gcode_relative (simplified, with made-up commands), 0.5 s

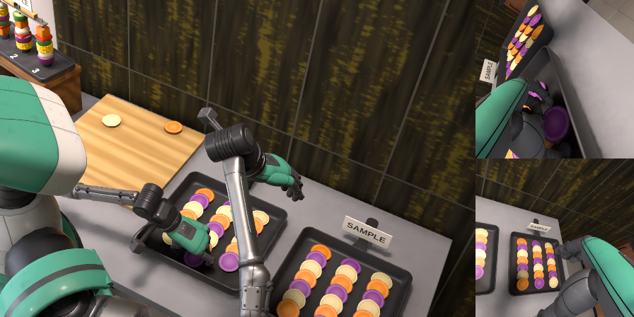R 436 -155 396, 0 0 -100, 100 0 0, 96, tips 15 -12 123, 21 106 124, 4 106 125, -13 107 122, -28 104 102. L 409 20 18, 22 14 -97, -60 80 -2, 41, tips 15 -9 118, 15 -85 119, 6 -44 73, -10 -40 63, -22 -39 56. Base. Camera -120 -788 1278, 44 58 -68, 85 -52 10

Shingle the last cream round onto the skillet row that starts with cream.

T2 G91 G1 X2.4 Y57.2 Z41.4 A-1.0 B1.4 C1.8 S41.2
T2 M100 (ring) 0.0 0.1 3.0
T2 M100 (little) 0.9 0.1 2.1
